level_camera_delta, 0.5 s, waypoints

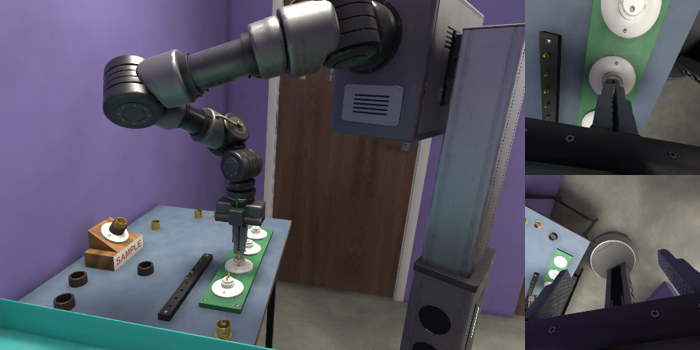R 188 -31 1231, 0 100 0, 85 0 53, 110. L -39 387 740, 0 100 0, 98 0 -20, 3. Camera 453, 1 26 97, 100 -4 0

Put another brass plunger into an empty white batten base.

R500500500 L500513500500500500497
